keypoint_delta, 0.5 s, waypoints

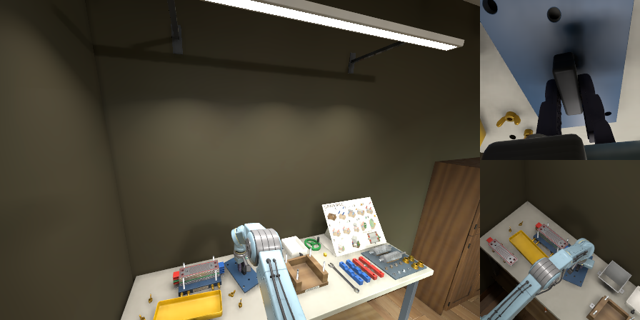R 3 737 714, 0 100 -1, 82 1 57, 17. Base. Camera 773, 0 21 98, 100 0 0

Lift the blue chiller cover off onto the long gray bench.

R500510499491501494511501508 B500500500
